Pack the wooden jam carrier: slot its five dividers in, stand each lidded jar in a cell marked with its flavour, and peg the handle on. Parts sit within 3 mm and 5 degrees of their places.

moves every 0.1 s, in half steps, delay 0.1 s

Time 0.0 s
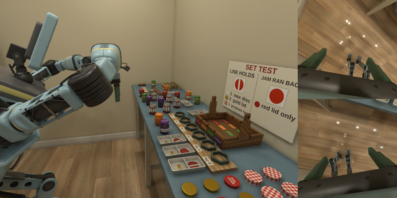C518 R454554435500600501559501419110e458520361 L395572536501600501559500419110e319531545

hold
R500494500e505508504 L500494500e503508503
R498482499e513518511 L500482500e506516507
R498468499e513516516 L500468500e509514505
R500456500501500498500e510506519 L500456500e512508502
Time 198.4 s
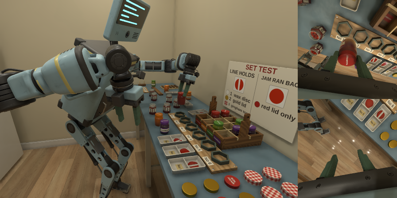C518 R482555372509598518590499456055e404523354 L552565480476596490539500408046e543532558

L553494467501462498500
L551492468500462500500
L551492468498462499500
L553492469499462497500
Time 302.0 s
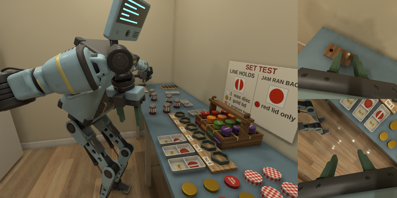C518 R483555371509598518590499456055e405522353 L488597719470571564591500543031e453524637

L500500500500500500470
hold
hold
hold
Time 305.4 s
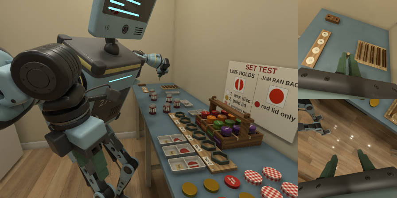C518 R469555316512598516581499442055e388522313 L531571658481571568596500527009e475515585

B504495496
hold
hold
hold
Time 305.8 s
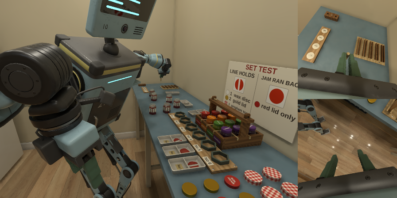C518 R467555313512598516581499441055e387522309 L534571655482571568597500526009e478515580

hold
hold
hold
hold
L507500475496500499500
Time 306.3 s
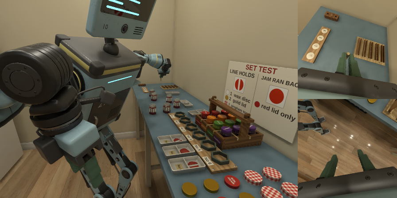C518 R467555313512598516581499441055e387522310 L534571655482571568597500526009e478515580

L519498445491500496500
L527496418484502496500
L531498401480502497500
L535498391478500496500
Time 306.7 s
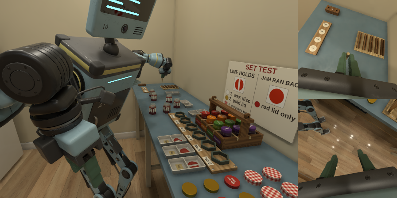C518 R467555313512598516581499441055e387522310 L536570647483574565597499526009e476514580

L537498390479500494500
L538498388477502493500
L535498389476502495500e506514502
L536498388478500496500
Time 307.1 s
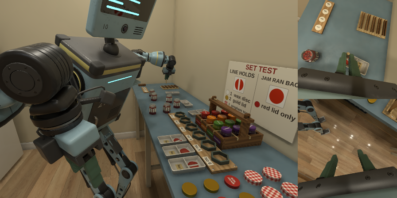C518 R467555313512598516581499441055e387522310 L544570624487584553597499524009e475513580

L538498388479500494500
L538496388478502496500
L537496390476502495500
L537498390477500493500e534518500
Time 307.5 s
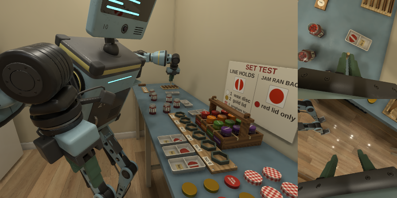C518 R467555313512598516581499441055e387522310 L552569597491592538597500523009e479516580

L535496389479500494500e534520500
L535494389478502496500e541520498
L537496390478502496500
L538496388478502496500
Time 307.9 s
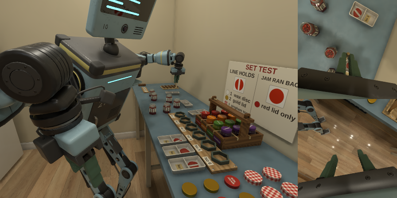C518 R467555313512598516581499441055e387522310 L560567573495597522597500522009e487519580

L535496389479500494500
L535496389479500494500
L535494389478502496500
L537494390478502496500
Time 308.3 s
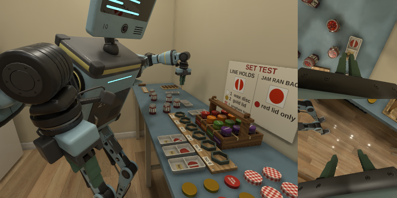C518 R467555313512598516581499441055e387522310 L567567549499600507598500522009e498521578

L537494390479502494500
L535494391479502494500
L535494389478502496500
L535494389478500496500
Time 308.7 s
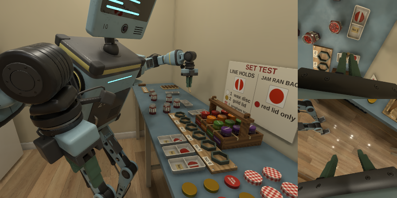C518 R467555313512598516581499441055e387522310 L575565525502600491598500520009e511523574

L535494389478500496500
L537492390479502494500
L537492390479502494500
L535492391479502494500
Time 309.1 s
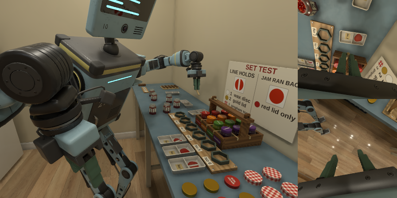C518 R467555313512598516581499441055e387522310 L582563500505597475598500519009e524526566

L535492391478500496500
L535492391478500496500e552504453
L535492389478502496500
L537488390477502493500
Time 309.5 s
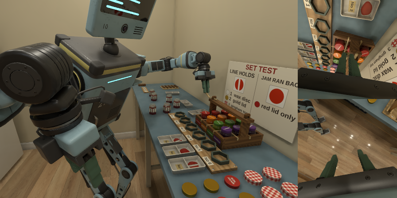C518 R467555313512598516581499441055e387522310 L589562479507592462598501519009e536528556

L537492390479500494500
L537492390479500494500
L535490391478502496500
L535490391478502496500e538510433
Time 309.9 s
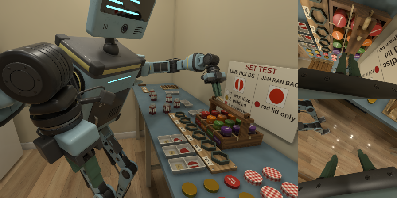C518 R467555313512598516581499441055e387522310 L597560452509583446598500517009e547530543

L534492393478500496500e534508434
L531502407481500495500e526512442
L526516424484500496500
L516534457491500496500
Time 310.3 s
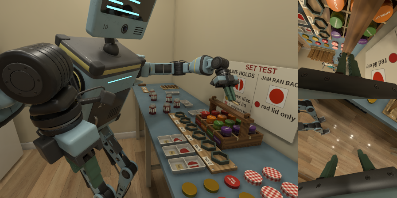C518 R467555313512598516581499441055e387522310 L604558430510574433599501516009e554533529

L506540483
L501528498498500499500
hold
hold
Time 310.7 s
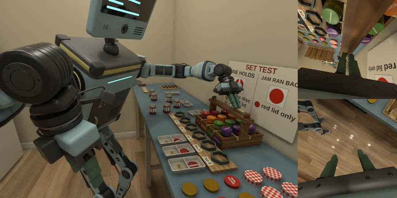C518 R467555313512598516581499441055e387522310 L606565423511571430599500516009e555537525

hold
hold
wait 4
L500506489
L500512478
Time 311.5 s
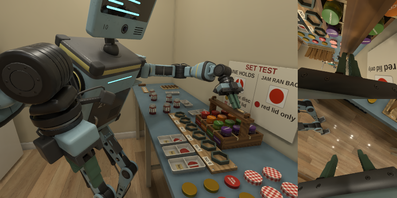C518 R467555313512598516581499441055e387522310 L606565424511570430599500516009e555537525

L500514477498502499500
L503510482
L502504484
L502500484
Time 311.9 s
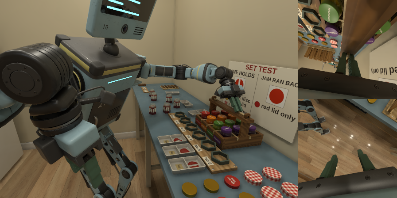C518 R467555313512598516581499441055e387522310 L606568419511570429599500515009e556538522

hold
hold
hold
L502500488
L505500474
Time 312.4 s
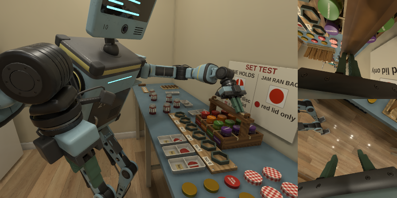C518 R467555313512598516581499441055e387522310 L606567417511570429599500515009e556538520

L506500468501498498500
L504500472
L503498482
L502500494
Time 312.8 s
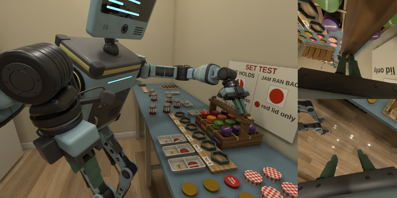C518 R467555313512598516581499441055e387522310 L607567411512570430599499516009e558538514

hold
hold
L500500500500500500512
hold
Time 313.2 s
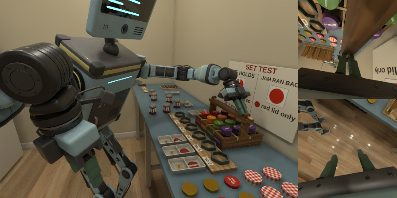C518 R467555313512598516581499441055e387522310 L608567411512570429599499516009e558538513

hold
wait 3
L500478500
L500452500
L500434500504500501500e506460489
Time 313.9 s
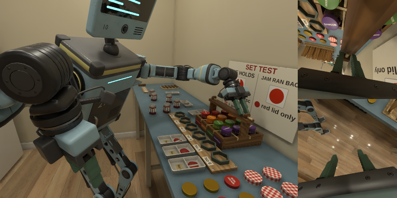C518 R467555313512598516581499441055e387522310 L608566411512570430599499516021e558538513

L499434502509500504500
L499452502518500503500
L500478504526500504500
L500492506532500506500
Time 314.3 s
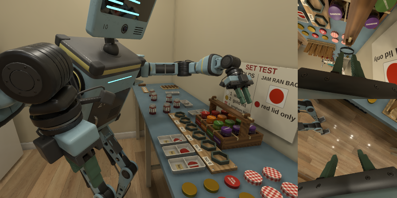C518 R467555313512598516581499441055e387522310 L607553411511575435599499516021e559529510

L499498508534500506500
L497498507534500506500
L499498508536500507500
L499496508534500506500
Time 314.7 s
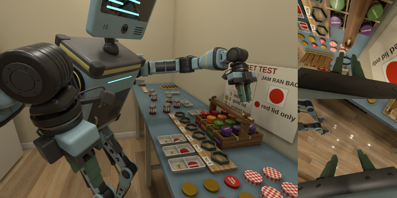C518 R467555313512598516581499441055e387522310 L607552413507589455599500516021e560522499

L498496506532500506500
L498498506526500504500
L499498504518500503500
L500500504
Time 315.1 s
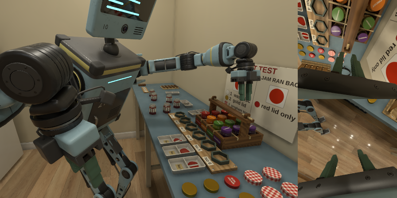C518 R467555313512598516581499441055e387522310 L607551414504597477599500516021e558516486

hold
hold
hold
hold
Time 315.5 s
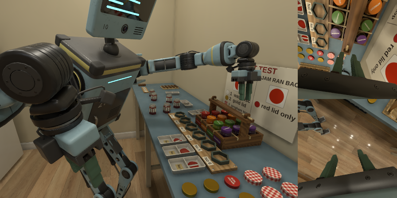C518 R467555313512598516581499441055e387522310 L607551415503598480599500516021e558516484

hold
L481502512500508500540
L459504529500516500540
L439506548500522500540e508504586
Re500500500 L423506556500528500540
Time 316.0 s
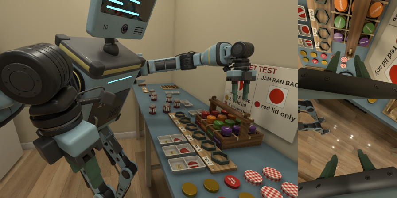C518 R467555313512598516581499441055e387522310 L601552419502598480600500508046e559517491

L413506561502530501527
L413504561499532502500
L412512563501532503500
L415508562499532502500
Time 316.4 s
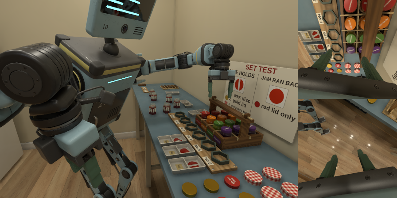C518 R467555313512598516581499441055e387522310 L583553432498598480599499486080e558518511

L415508562499532502500
L412508563501532503500
L415506562502532501500
L420508558502530501500
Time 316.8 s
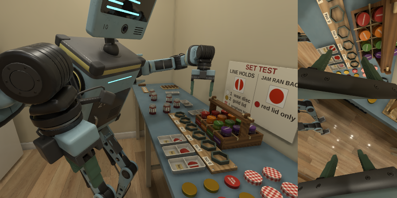C518 R467555313512598516581499441055e387522310 L567555444494598481594499466080e554521527

L435506546499524502500
L454504532499518502500
L477502515
hold
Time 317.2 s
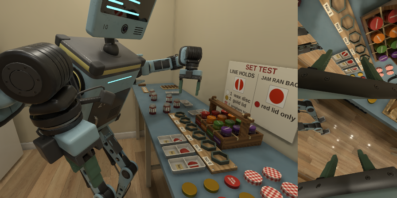C518 R467555313512598516581499441055e387522310 L553556454491598482586499450080e550523538

hold
hold
hold
hold
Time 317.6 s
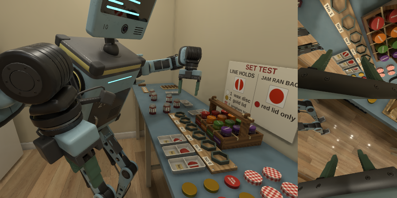C518 R467555313512598516581499441055e387522310 L553556454490598483586500449080e549523538

hold
hold
hold
hold
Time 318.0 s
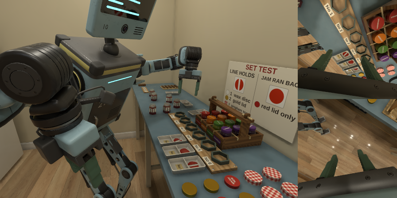C518 R467555313512598516581499441055e387522310 L553556454490598483586500449080e549523538

hold
hold
hold
hold
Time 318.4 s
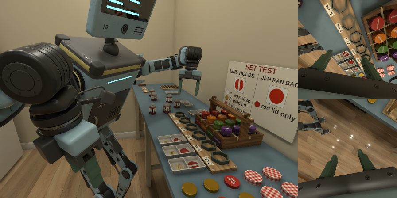C518 R467555313512598516581499441055e387522310 L553556454490598483586500449080e549523538

done
